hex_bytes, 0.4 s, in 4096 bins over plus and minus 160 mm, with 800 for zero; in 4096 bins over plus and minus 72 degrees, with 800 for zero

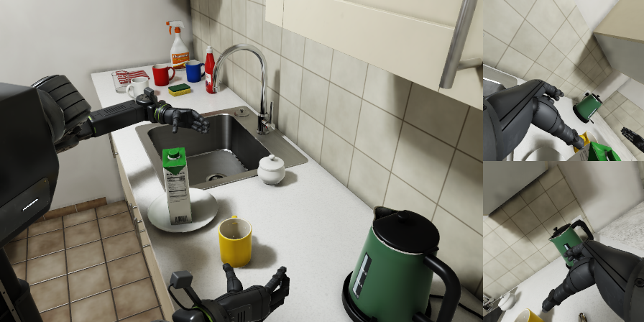R 18 500 451, 13 24 96, 99 0 -13, 81, tips 13 -9 104, 17 87 105, 3 88 106, -10 88 102, -23 87 86. L -148 489 972, 34 11 -93, -94 2 -34, 80, tips 12 7 104, 17 -86 105, 3 -86 105, -11 -85 103, -23 -85 88. Camera 706, 0 53 85, 100 1 0

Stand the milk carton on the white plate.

8008008008008008000008008008008008008008008008008008008008008008008097F9802800800800000800800800800800800800800800800800800800800800
